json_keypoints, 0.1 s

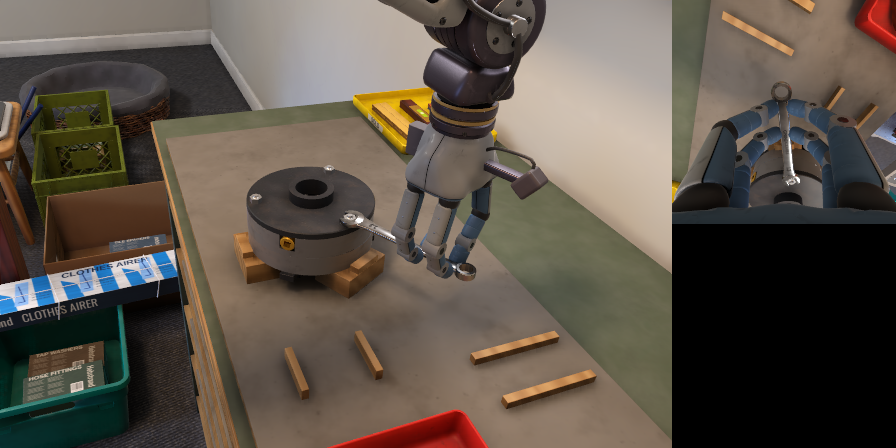R 908 46 111, 0 1 -100, -89 -45 0, 7, tips 18 -12 146, 18 11 145, -18 13 145, -18 -10 146. Base. Camera 617 -377 483, 31 77 -56, 94 -35 4
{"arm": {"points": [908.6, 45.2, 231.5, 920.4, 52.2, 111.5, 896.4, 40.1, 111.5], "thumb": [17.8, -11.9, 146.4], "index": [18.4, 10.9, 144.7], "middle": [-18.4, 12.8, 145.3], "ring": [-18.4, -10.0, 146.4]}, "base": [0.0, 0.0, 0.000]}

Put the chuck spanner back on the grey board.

{"arm": {"points": [904.9, 43.8, 231.6, 912.3, 48.4, 111.5, 894.2, 39.9, 111.7], "thumb": [18.6, 12.0, 134.0], "index": [18.4, -14.3, 131.3], "middle": [-18.4, -18.6, 127.1], "ring": [-18.4, 20.3, 128.4]}}
